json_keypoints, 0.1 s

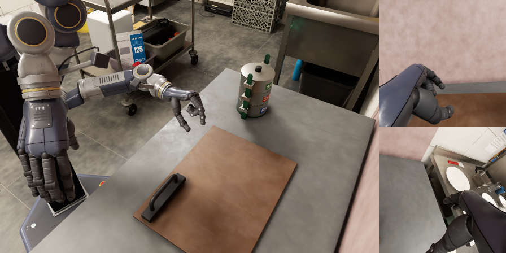R 494 30 315, 0 0 -100, 87 -48 0, 96, tips 15 -12 123, 21 106 124, 4 106 125, -13 107 122, -28 104 102. L 419 390 157, 78 -14 -62, -57 -56 -60, 23, tips 15 -20 124, 15 -73 125, 7 -43 74, -10 -40 66, -22 -39 60. Base. Camera 890 1 738, -56 44 -70, 62 78 -1
{"right": {"points": [494.3, 29.6, 435.2, 443.5, 57.8, 315.2, 545.0, 1.7, 315.1], "thumb": [14.9, -12.0, 123.1], "index": [21.1, 105.6, 124.2], "middle": [3.9, 106.3, 125.3], "ring": [-12.6, 106.7, 121.6], "little": [-28.2, 104.4, 102.2]}, "left": {"points": [326.2, 406.8, 231.4, 407.0, 378.3, 144.6, 431.7, 402.5, 170.3], "thumb": [15.1, -20.2, 124.3], "index": [14.8, -73.3, 125.4], "middle": [6.6, -43.3, 73.6], "ring": [-9.8, -40.1, 66.1], "little": [-21.7, -39.0, 59.5]}, "base": [0.0, 0.0, 0.000]}

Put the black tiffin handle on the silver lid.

{"right": {"points": [494.4, 29.3, 435.2, 443.5, 57.6, 315.3, 545.0, 1.5, 315.1]}, "left": {"points": [335.1, 355.7, 213.6, 415.9, 329.3, 126.1, 441.7, 348.7, 154.7], "thumb": [15.5, -19.8, 124.3], "index": [14.7, -73.2, 125.4], "middle": [6.5, -43.7, 73.7], "ring": [-9.8, -40.1, 65.4], "little": [-21.5, -39.0, 59.6]}, "base": [0.1, -0.1, 0.000]}
